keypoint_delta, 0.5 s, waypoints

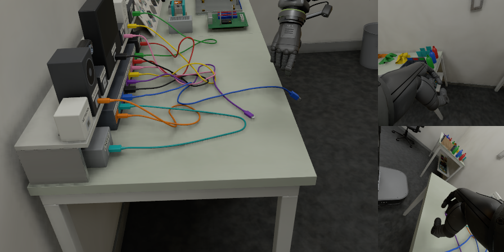R 220 445 833, 0 100 -2, -36 -1 -93, 16, tips 14 19 90, 14 59 91, 6 36 62, -8 34 55, -18 33 50. L 270 275 -77, -25 87 43, 86 0 51, 4, tips 15 -27 91, 15 -51 92, 6 -36 62, -8 -34 56, -18 -33 50. Base. Camera 1317, -4 58 82, 100 6 0

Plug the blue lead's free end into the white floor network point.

R557566575435495506465496492t500500500i500500500m500500499r500500500l500500500 L500500500 B500500500
